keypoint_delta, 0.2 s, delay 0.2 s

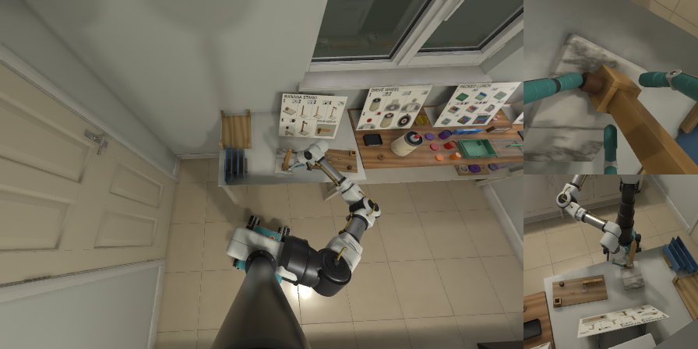R 168 1073 477, -45 89 4, -89 -45 8, 68, tips 0 -41 199, 35 20 199, -35 20 199. Base. Camera 1138, 0 93 36, 100 0 0

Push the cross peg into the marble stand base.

R494501500504503501496498501t500500500i500500500m501500500 B500500500
